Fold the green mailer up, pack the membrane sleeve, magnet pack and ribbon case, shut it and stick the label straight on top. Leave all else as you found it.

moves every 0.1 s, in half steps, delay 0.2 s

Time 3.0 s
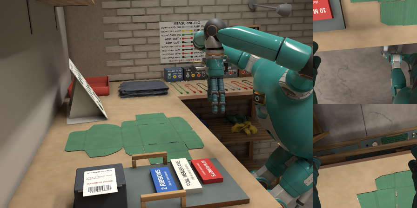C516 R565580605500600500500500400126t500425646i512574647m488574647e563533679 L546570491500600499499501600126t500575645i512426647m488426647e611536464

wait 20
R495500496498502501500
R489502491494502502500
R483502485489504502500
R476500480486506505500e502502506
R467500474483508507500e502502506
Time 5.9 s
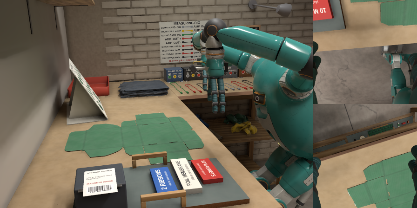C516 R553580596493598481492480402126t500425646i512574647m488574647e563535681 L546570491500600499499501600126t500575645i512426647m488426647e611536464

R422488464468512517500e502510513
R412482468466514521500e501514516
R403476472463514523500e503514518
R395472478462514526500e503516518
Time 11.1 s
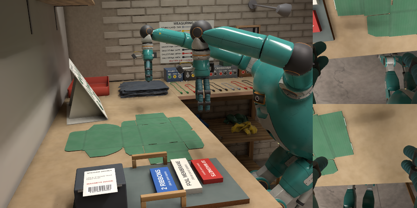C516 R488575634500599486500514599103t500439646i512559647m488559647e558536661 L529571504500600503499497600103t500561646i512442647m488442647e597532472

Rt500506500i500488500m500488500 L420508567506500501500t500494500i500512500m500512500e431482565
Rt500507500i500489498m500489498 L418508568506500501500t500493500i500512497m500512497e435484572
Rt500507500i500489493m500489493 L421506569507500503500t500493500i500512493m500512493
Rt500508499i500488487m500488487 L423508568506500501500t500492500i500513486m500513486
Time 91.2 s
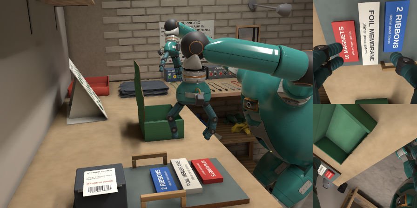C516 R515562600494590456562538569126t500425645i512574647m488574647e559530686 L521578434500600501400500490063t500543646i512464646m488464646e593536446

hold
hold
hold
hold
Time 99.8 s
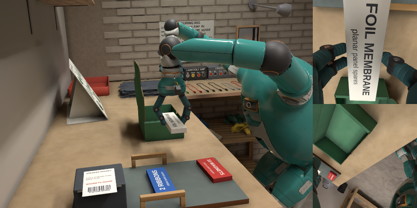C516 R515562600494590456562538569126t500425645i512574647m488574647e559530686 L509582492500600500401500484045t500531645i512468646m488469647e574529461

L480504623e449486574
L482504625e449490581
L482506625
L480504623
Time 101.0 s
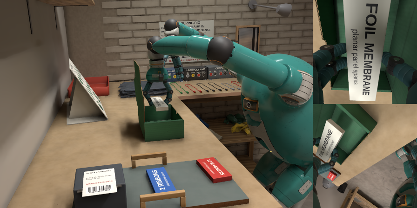C516 R515562600494590456562538569126t500425645i512574647m488574647e559530686 L499584554500600500401500484045t500531645i512468646m488469647e552528502

L503550501
L502564499
L502566499e492518496
L502566499e492518498
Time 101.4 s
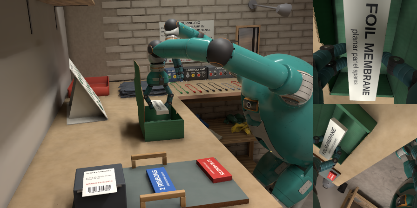C516 R515562600494590456562538569126t500425645i512574647m488574647e559530686 L499593554500600500401500485045t500531645i512468646m488469647e551532500

L501562502e489526498
L500548500
L500534500
L500524500
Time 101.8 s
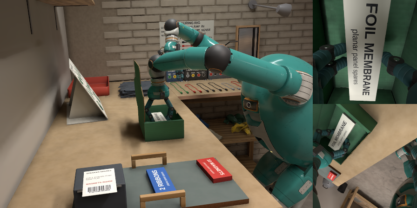C516 R515562600494590456562538569126t500425645i512574647m488574647e559530686 L499606554500600500401500484045t500531645i512468646m488469647e549537499

L500520500
L500512500
hold
hold
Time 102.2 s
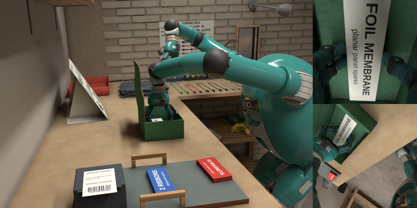C516 R515562600494590456562538569126t500425645i512574647m488574647e559530686 L499611554500600500401500485045t500531645i512468646m488469647e549539499

hold
Lt500496499i500504499m500504499
Lt500499500i500501500m500501500
Lt500501500i500498500m500498500
Lt500502500i500497500m500497500
Lt500504500i500496500m500496500
Lt500509500i500492500m500493500
Lt500510500i500492500m500491500
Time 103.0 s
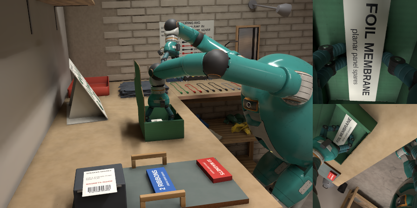C516 R515562600494590456562538569126t500425645i512574647m488574647e559530686 L499611554500600500401500485052t500534646i512465647m488465647e549539499

hold
hold
hold
hold
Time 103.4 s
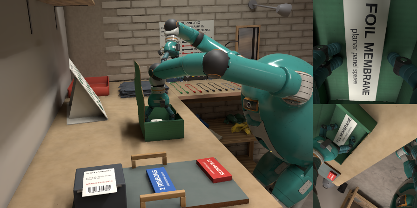C516 R515562600494590456562538569126t500425645i512574647m488574647e559530686 L499611554500600500401500485069t500543645i512458647m488458647e549539499

hold
L500482500
L500452500
R500500500 L500426500
L500412500
L501414497
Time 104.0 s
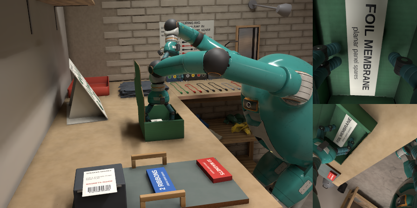C516 R515562600494590456562538569126t500425645i512574647m488574647e559530686 L499604554500600501401500484069t500543645i512458647m488457647e550535499

L502424489
L506442477
L509458464
L515474444
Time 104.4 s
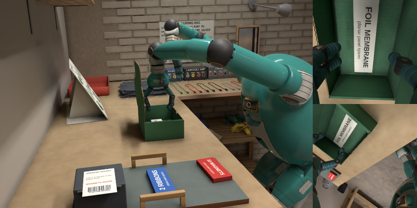C516 R515562600494590456562538569126t500425645i512574647m488574647e559530686 L500586552500600501401500484069t500543645i512458647m488457647e553528499

L520484420e531484432
L525490400e541486418
L529492387
L531492379
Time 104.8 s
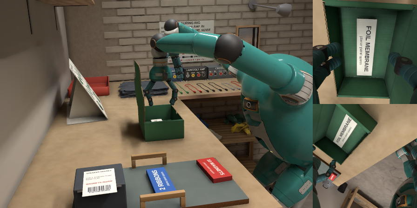C516 R515563600494590456562538569126t500425645i512574647m488574647e559530686 L505581535499600501401499484069t500543645i512458647m488457647e560525484

L532494378
L534494377
L536494380e566508427
L541496379
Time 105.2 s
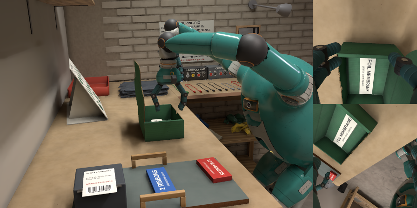C516 R515562600494590456562538569126t500425645i512574647m488574647e559530686 L512579508499600501401499484069t500543645i512458647m488457647e573527464

L546498383
L550500385
L552502386500498500500
L554502388
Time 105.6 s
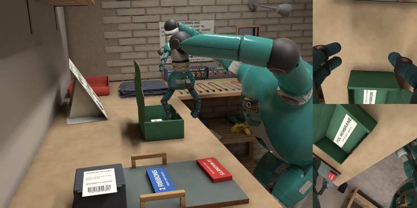C516 R515562600494590456562538569126t500425645i512574647m488574647e559530686 L523579481499600500401500484069t500543645i512458647m488457647e590531450

L554502388
L547502399
L539502419
L525502449
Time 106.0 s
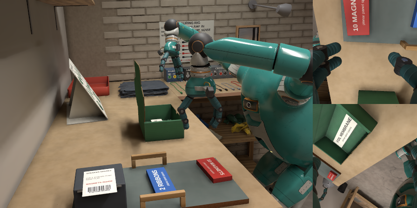C516 R515562600494590456562538569126t500425645i512574647m488574647e559530686 L535579457499600501401500483069t500543645i512458647m488457647e606537441

L510502479
L502500496
hold
hold
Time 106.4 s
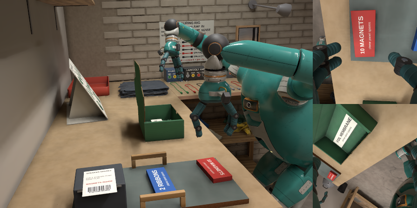C516 R515562600494590456562538569126t500425645i512574647m488574647e559530686 L538579450500600501401500483069t500543645i512458647m488457647e610539439

L499530503500496500500
L501562504500490500500
L502576506500488500500
L502578506500490500500
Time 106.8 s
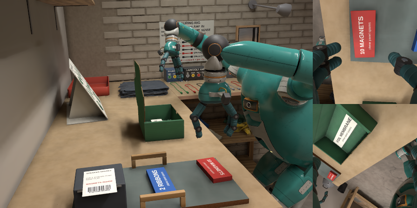C516 R515562600494590456562538569126t500425645i512574647m488574647e559530686 L538584451500600500402500481069t500543645i512458647m488457647e611540439

L501576504e503506498
L501570502500498500500e502502499
L501556502
L500544500
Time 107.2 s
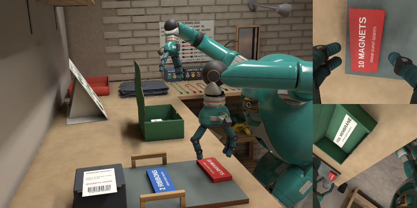C516 R515562600494590456562538569126t500425645i512574647m488574647e559530686 L539602452500600500403500475069t500543645i512458647m488457647e612542438

L500524500
hold
L500500500
hold
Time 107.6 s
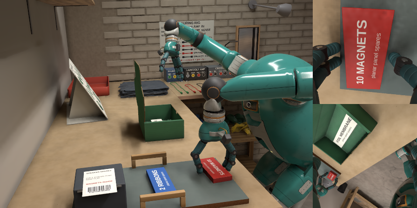C516 R515562600494590456562538569126t500425645i512574647m488574647e559530686 L539608452500600500403500475069t500543645i512458647m488457647e611543438

Lt500496500i500504500m500504500
Lt500495500i500505500m500505500
Lt500495500i500505500
Lt500495500i500505500m500505500
Lt500495500i500505500m500500499
Lt500495500i500500501
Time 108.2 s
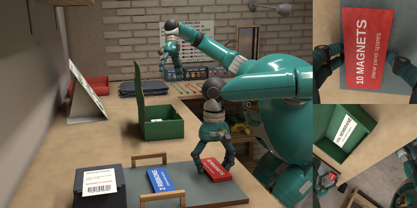C516 R515562600494590456562538569126t500425645i512574647m488574647e559530686 L539608452500600500403500475061t500540645i512462647m488461647e611543438

Lt500499500i500501500m500501500
Lt500496499i500504499m500504500
Lt500495499i500506499m500506500
Lt500494499i500507499
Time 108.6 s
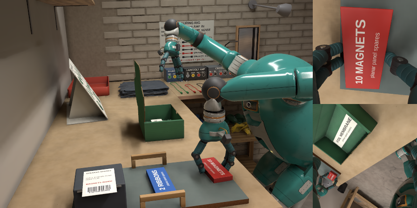C516 R515562600494590456562538569126t500425645i512574647m488574647e559530686 L539608452500600500403500475056t500535645i512463647m488463646e611543438

Lt500492499i500509499m500507499
Lt500491499i500509499m500507499
hold
Li500510499
L500496500
L500468500
L500436500
L500414500
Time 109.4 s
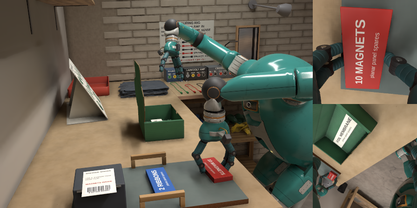C516 R515562600494590456562538569126t500425645i512574647m488574647e559530686 L539606452500600500403500475054t500535646i512465647m488464646e612543438

L498406501
L494418509
L490436517
L483456529500502500500
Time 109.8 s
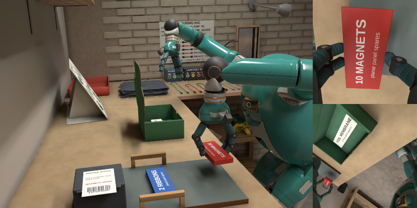C516 R515562600494590456562538569126t500425645i512574647m488574647e559530686 L538588452500600500403500475054t500535646i512465647m488464646e611540439

L476472543500504500500
L464486564499504498500e454474522
L453496583500506500500e440472529
L445498599500508500500e429474537
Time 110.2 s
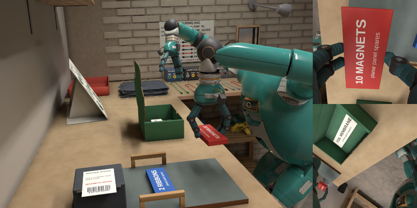C516 R515562600494590456562538569126t500425645i512574647m488574647e559530686 L533581462500600500403500477054t500535646i512465647m488464646e603536442

L443502607500506500500e421472547
L445502614500506500500
L450500615
L457502617
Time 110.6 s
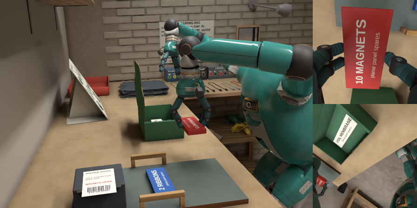C516 R515562600494590456562538569126t500425645i512574647m488574647e559530686 L520582485500600500402500483054t500535646i512465647m488464646e586530452

L463502618501502502500
L468502619e436482576
L470502623
L470500623500500500500
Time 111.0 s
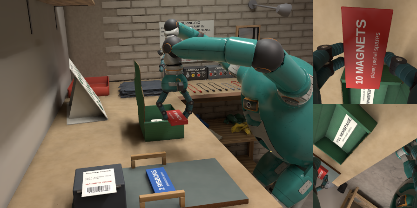C516 R515562600494590456562538569126t500425645i512574647m488574647e559530686 L511583511500600500401500484054t500535646i512465647m488464646e570527467

L470502623
L469502621
L470502615e460500601
L478500598
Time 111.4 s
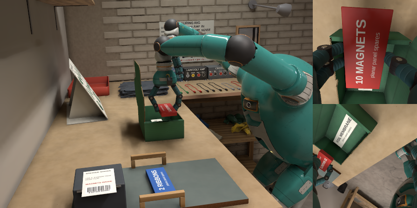C516 R515562600494590456562538569126t500425645i512574647m488574647e559530686 L503584539501600500401501484054t500535646i512465647m488464646e557527488

L484498575
L490500538
hold
hold
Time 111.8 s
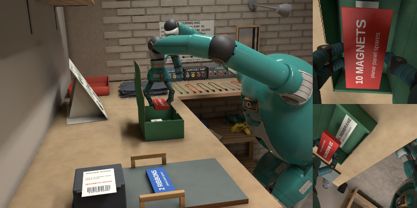C516 R515562600494590456562538569126t500425645i512574647m488574647e559530686 L500584555501600500401501484054t500535646i512465647m488464646e552528503

L502496499
hold
hold
L500526500
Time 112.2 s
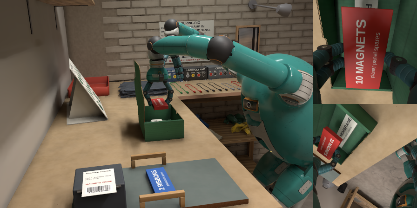C516 R515562600494590456562538569126t500425645i512574647m488574647e559530686 L499584555500600500401500484054t500535646i512465647m488464646e552528503

L501556502498500501500
L501572502
L500570500
L500560500
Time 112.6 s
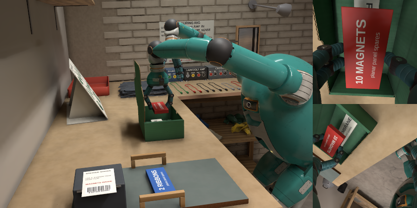C516 R515562600494590456562538569126t500425645i512574647m488574647e559530686 L499595555500600500401500484054t500535646i512465647m488464646e551532502

L500546500
L502532499
L502520499
L500510500
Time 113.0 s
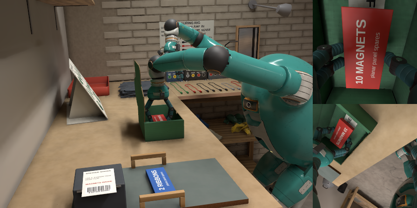C516 R515562600494590456562538569126t500425645i512574647m488574647e559530686 L499606555500600500401500484054t500535646i512465647m488464646e549537501

hold
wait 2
L500498500
hold
hold
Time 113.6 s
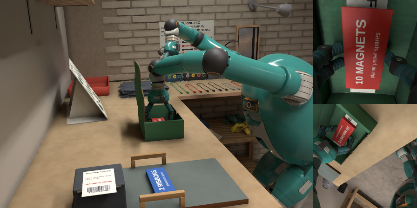C516 R515562600494590456562538569126t500425645i512574647m488574647e559530686 L499607555499600500401499484056t500536646i512463647m488463646e549537501

hold
L500498500
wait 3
L500500500t500493499i500505499m500504500
Lt500498500i500502500m500501500
Lt500501500i500499500m500499500
Lt500503500i500498500m500498500
Lt500504500i500497500m500497500
Lt500505500i500496500m500495500
Lt500505500i500496500
hold
Lm500499500
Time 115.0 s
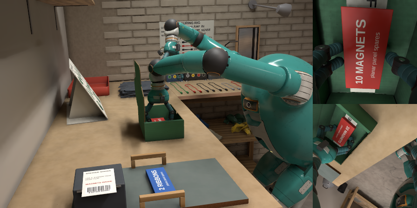C516 R515562600494590456562538569126t500425645i512574647m488574647e559530686 L499607555500600500401500484065t500541646i512460647m488459646e549537501

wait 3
L500494500
L500466500
L500436500
L502418499
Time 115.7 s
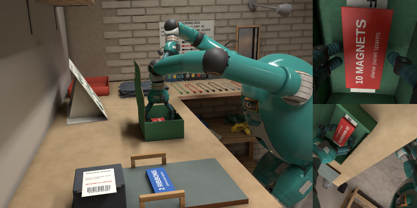C516 R515562600494590456562538569126t500425645i512574647m488574647e559530686 L499606555500600500401500484067t500543646i512459647m488459646e549536501

L502418496
L501430484
L504448471
L506466452
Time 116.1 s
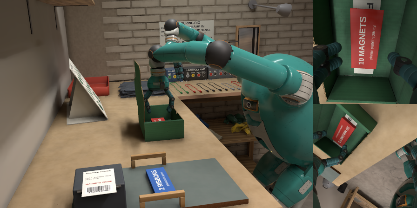C516 R515562600494590456562538569126t500425645i512574647m488574647e559530686 L500587554500600500401499484067t500543646i512459647m488459646e552529501

L509480433
L513486406
L518490385e541492411
L519492373e548496408
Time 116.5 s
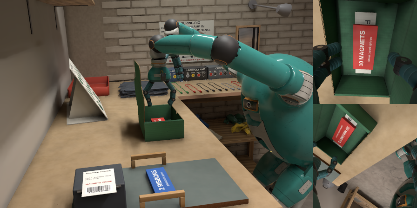C516 R515562600494590456562538569126t500425645i512574647m488574647e559530686 L502581539499600500401499484067t500543646i512459647m488459646e557527489

L517492374e550502414
L516492372e550508421
L512494373500500500500e550512429
L505496373e545512442
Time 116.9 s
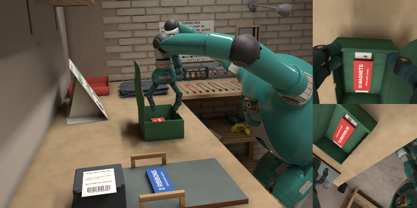C516 R515562600494590456562538569126t500425645i512574647m488574647e559530686 L506580514499600500401499484067t500543646i512459647m488459646e568527469

L495498372
L485500372500498500500
L479502371500496500500
L475502372498496501500
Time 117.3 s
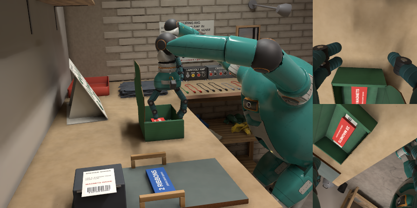C516 R515562600494590456562538569126t500425645i512574647m488574647e559530686 L507579486499600500401500484067t500543646i512459647m488459646e576531459

L473504373498496501500
L474504375498496501500
L474502382
L477502399498498501500
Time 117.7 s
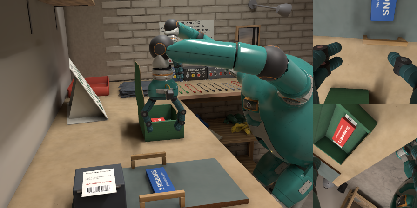C516 R515562600494590456562538569126t500425645i512574647m488574647e559530686 L502580457500600501402500481067t500543646i512459647m488459646e575535457

L483502426
L489500464
L494500492
L497500499
